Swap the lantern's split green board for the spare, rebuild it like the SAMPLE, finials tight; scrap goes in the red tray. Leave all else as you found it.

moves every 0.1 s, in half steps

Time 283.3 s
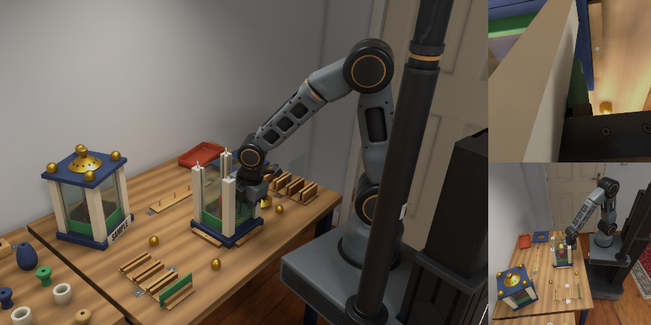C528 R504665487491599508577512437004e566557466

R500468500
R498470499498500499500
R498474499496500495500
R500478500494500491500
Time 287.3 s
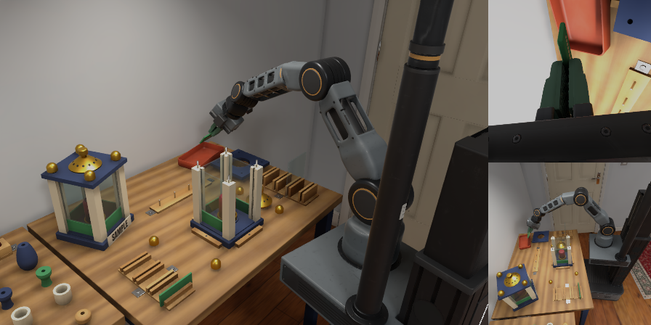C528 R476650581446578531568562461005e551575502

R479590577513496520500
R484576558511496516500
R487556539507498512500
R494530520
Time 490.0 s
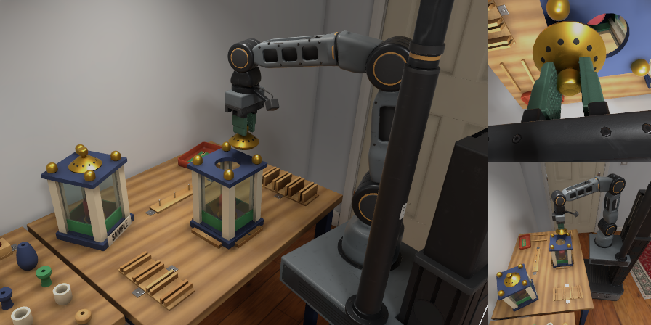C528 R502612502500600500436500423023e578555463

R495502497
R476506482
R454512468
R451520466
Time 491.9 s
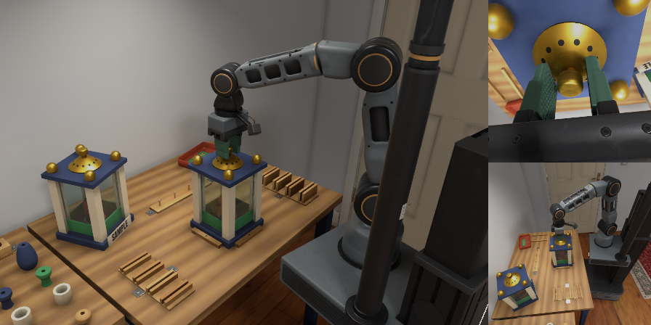C528 R492625495500600500437500423038e570556465

hold
hold
hold
R500494500
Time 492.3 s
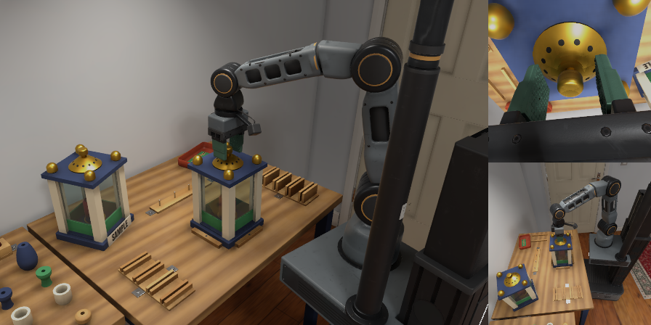C528 R492624495500600500437500423051e570556465

R500468500
R504440498500500500540
R526422489500500500540
R554420480500500500540
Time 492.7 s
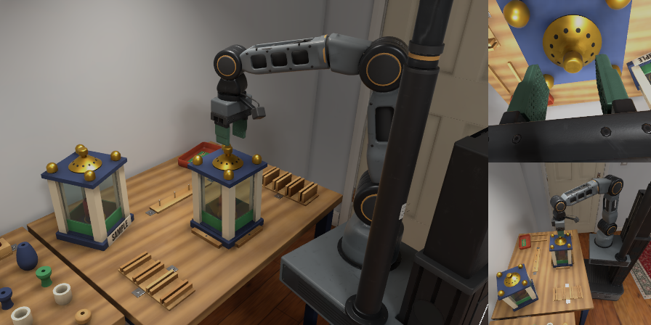C528 R496612493500600500437500423056e574555464

R575432472498500499540
R582448469498500499534
R568460475
R550470482
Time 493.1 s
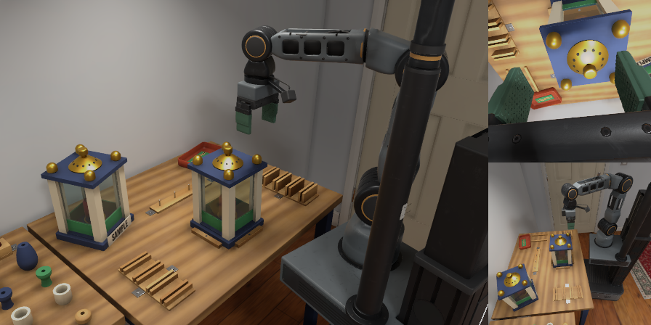C528 R511601488499600500436499423092e589555458

R525486490
R509496497
hold
hold
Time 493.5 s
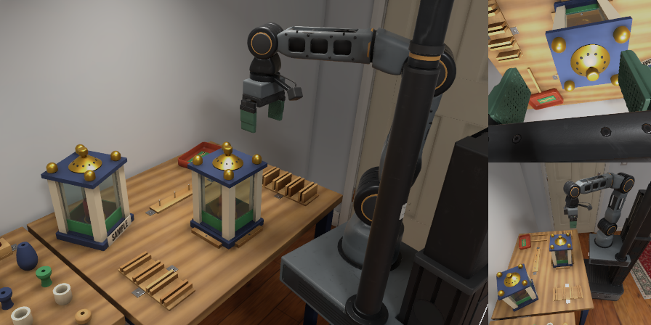C528 R513599487500600500436500423094e593555457

hold
hold
hold
hold
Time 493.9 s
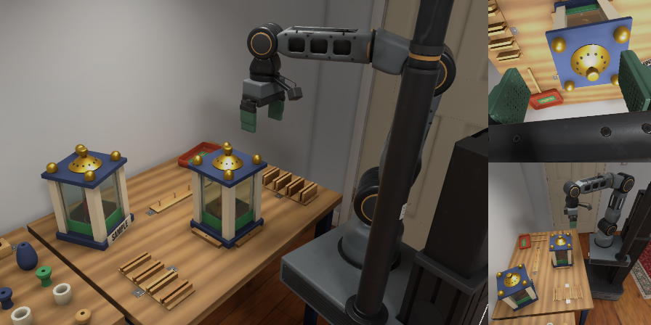C528 R513600487500600500436500423094e592555457

hold
hold
hold
hold
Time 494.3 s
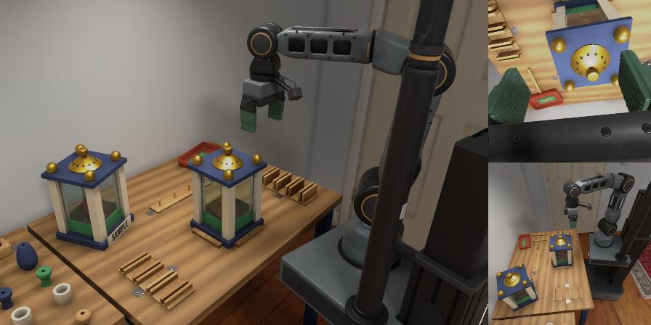C528 R513600487500600500436500423094e592555457

done
